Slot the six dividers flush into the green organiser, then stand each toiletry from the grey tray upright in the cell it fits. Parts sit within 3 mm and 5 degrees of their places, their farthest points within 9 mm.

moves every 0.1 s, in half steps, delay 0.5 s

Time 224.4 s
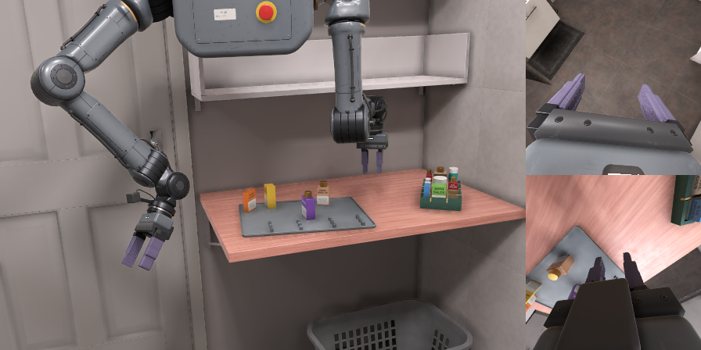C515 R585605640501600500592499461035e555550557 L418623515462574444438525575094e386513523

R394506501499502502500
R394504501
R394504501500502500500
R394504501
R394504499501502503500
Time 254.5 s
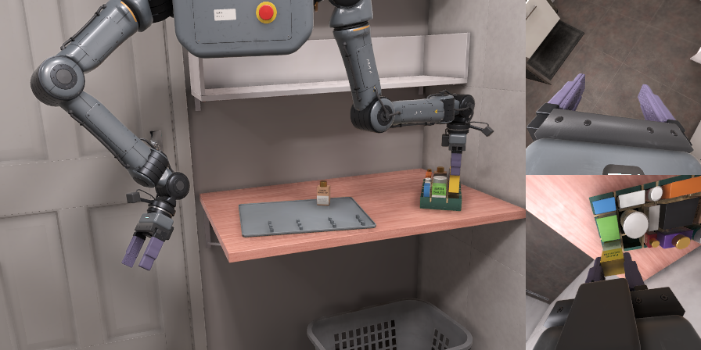C515 R652606626499600500535500594036e574547580 L418623515462574444438525575094e386513523

R501510498
hold
R500500500
hold
hold
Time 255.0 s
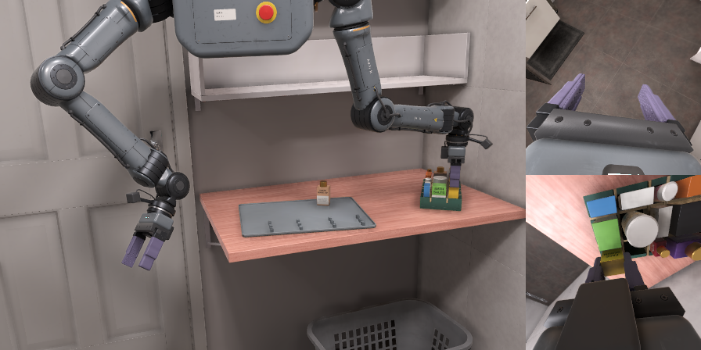C515 R652615626499600500535500594036e574547581 L418623515462574444438525575094e386513523

hold
R500500500500500500510
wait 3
R500490500
R500472500
R489456500500502500494
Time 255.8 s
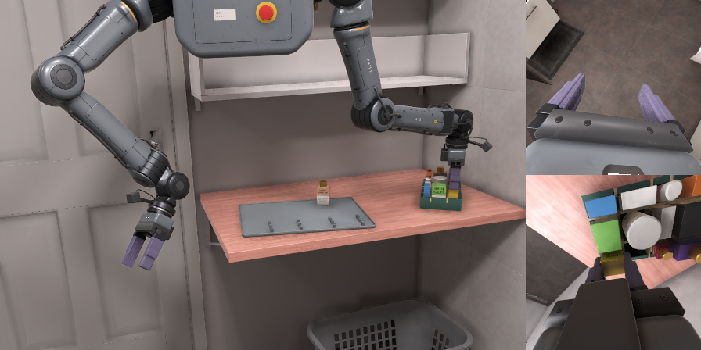C515 R652616626500600500535500594036e574547581 L418623515462574444438525575094e386513523

R471448505500508500500
R447460511500518500500
R429482515500528500500
R418498518499534502500
R416502517499536502500
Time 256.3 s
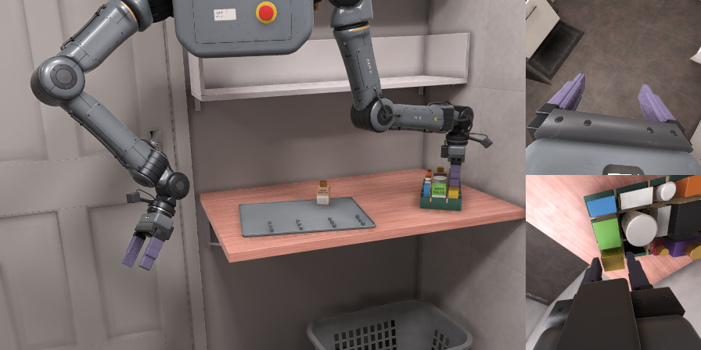C515 R652612626500600500536500593046e574547581 L418623515462574444438525575094e386513523

R418500518500538500500e471506467
R418502518500538500500e478504465
R417502520499536502500e480502467
R418502518499536502500e481500468
R418502518500536500500
